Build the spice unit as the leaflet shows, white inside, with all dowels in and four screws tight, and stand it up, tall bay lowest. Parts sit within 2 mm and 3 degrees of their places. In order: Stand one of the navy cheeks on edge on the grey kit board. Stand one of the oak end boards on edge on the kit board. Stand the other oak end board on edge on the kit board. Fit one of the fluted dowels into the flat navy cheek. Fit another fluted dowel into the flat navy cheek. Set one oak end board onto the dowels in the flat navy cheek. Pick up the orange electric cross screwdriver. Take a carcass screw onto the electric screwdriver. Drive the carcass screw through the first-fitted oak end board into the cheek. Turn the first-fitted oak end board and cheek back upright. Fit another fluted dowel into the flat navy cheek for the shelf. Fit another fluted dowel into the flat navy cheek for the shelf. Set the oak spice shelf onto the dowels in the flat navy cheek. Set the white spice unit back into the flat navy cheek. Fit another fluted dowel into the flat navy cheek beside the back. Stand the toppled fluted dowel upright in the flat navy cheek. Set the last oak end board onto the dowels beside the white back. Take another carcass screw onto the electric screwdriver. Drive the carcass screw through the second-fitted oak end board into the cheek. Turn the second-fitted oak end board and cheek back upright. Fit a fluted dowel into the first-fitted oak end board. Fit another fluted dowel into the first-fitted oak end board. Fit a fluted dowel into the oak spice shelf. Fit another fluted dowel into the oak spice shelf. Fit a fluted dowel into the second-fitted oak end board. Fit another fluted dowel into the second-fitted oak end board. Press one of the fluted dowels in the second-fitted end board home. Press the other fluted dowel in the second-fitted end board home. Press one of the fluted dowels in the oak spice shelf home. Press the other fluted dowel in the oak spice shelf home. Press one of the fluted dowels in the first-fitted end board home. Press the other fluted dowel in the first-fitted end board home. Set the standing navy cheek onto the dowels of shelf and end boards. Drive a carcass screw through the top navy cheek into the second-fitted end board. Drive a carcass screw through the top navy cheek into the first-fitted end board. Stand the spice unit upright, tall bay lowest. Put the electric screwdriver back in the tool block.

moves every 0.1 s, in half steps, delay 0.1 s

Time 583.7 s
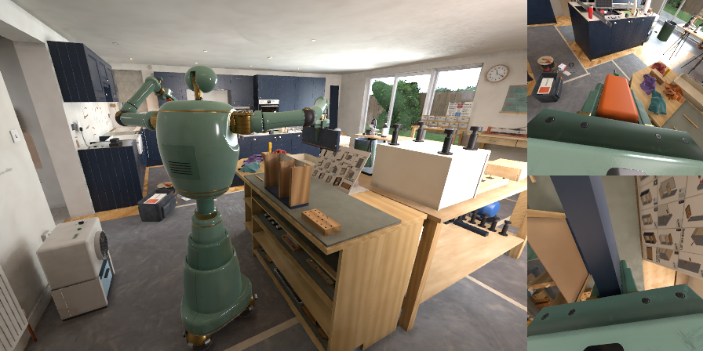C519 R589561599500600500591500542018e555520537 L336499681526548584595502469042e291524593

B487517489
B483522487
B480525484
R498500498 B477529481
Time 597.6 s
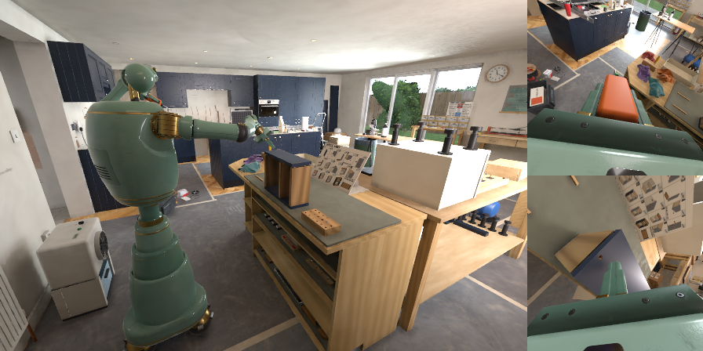C519 R519573597564577503576436505000e472537524 L304499680546548574584502446042e239523606

R502516502
hold
R500506498
hold
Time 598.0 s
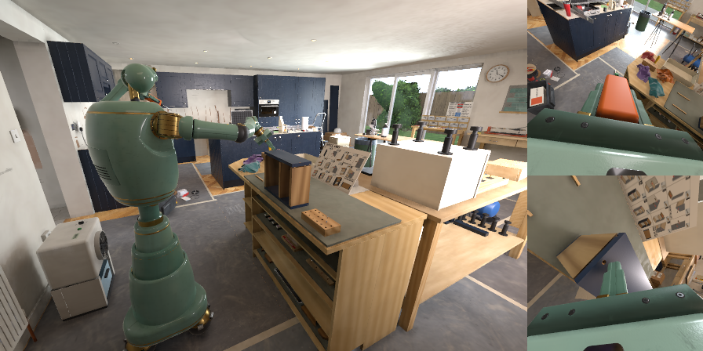C519 R519575598564577503577436504000e471538526 L304499680546548574584502446042e239524606

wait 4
R502504498
hold
hold
hold
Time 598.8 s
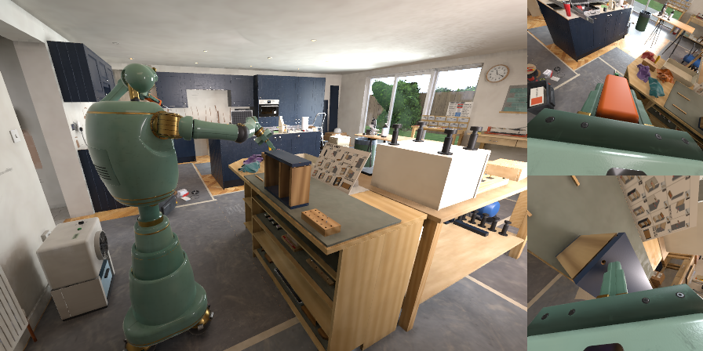C519 R519575598564577503577436504000e471538526 L304499680546548574584502446042e239524606

R498506498
R500512498
R500516498
R500518498
R500524498
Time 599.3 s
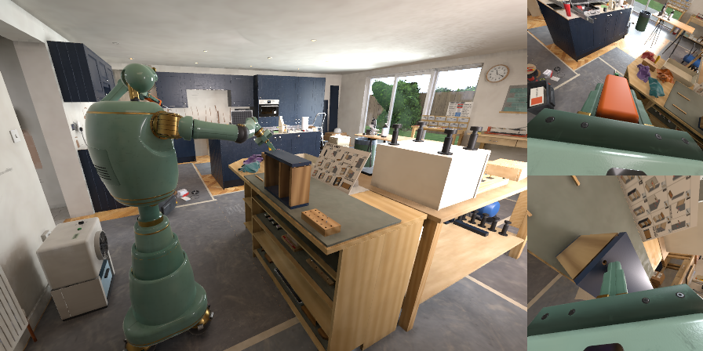C519 R519576598564577503576436504000e471538526 L304499680546548574584502446042e239524606

R500528498
R500534498
R500536498
R500538498
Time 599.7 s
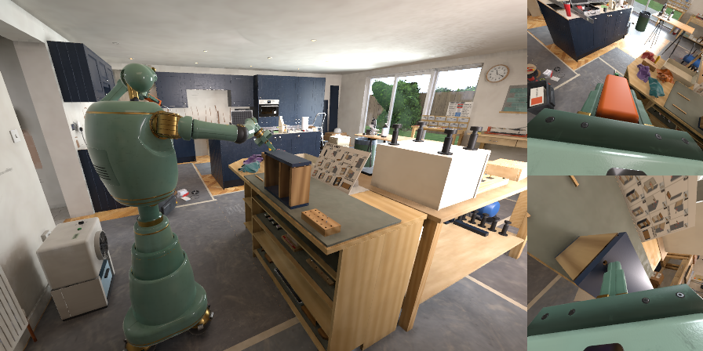C519 R519576598566575504575434503000e471539526 L303499680546548574584502446042e239524606

R500540498
hold
R500542498
hold
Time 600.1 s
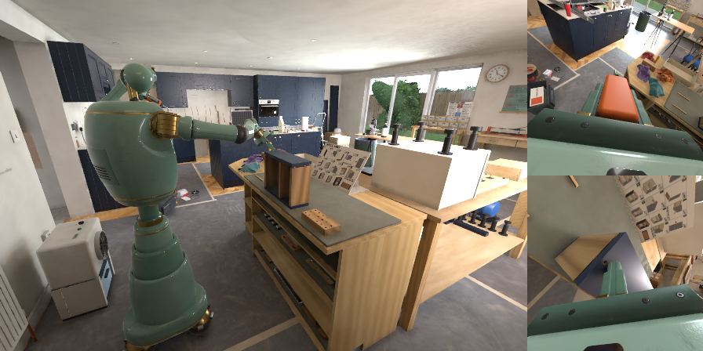C519 R519577598566575504575434503000e471539525 L303499679546548574584502446042e239524606

R502542498
R502542498
R502544498
hold
hold
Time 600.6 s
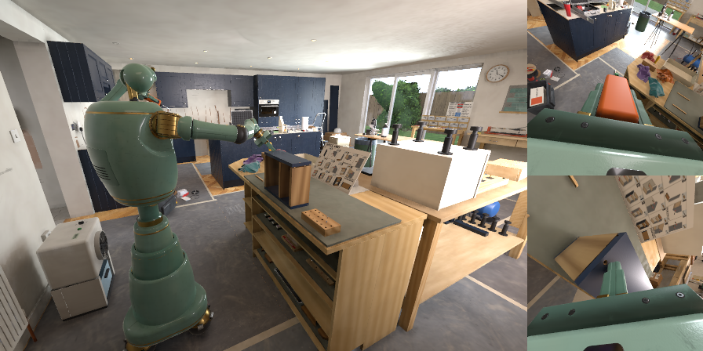C519 R519577598567574504574433504000e471540525 L303499679546548574584502446042e239524606

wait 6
R502544498
hold
hold
R502546498
hold
hold
hold
hold
R502538498
R502530498495502510500
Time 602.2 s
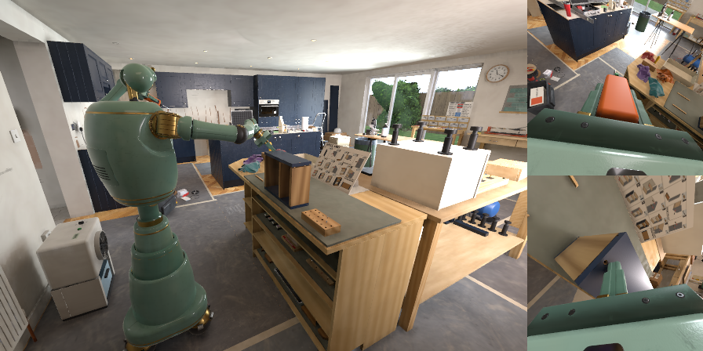C519 R519577598567574504574433503000e471540525 L303499679546548574584502446042e239524606

R502514498495502512500
R504498494
R512486479497502508500
R521480457
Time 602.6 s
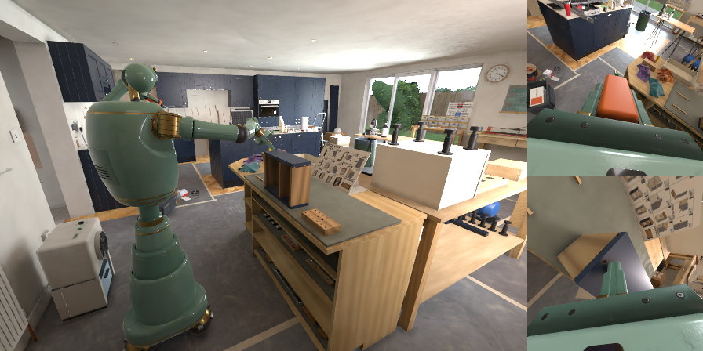C519 R519576598563578502578437505000e471539526 L304499680546548574584502446042e239524606

R529486432
R541496409500500502500
R547504399
R550506393
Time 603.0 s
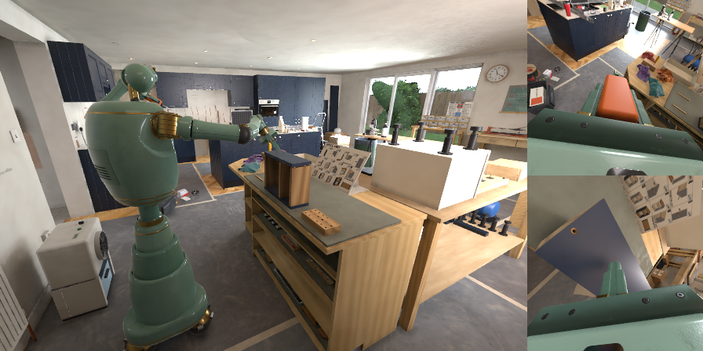C519 R527573582562579501579438505000e476537514 L304499680546548574584502446042e239523606

R546506393
R548504389
R548504389
R548506393
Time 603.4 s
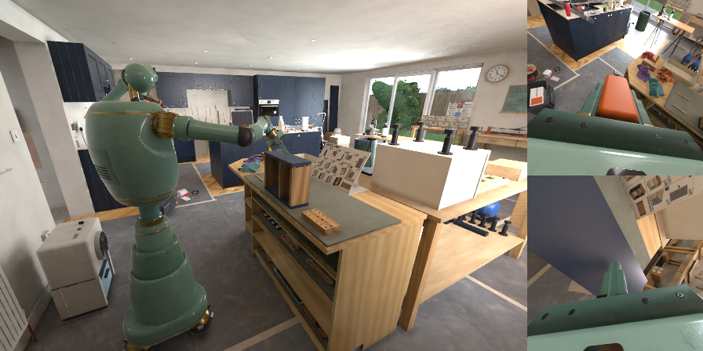C519 R537573558562579501579438505000e479536492 L304499680546548574584502446042e239524606

R545506399
R543508405
R533514424
R522518449
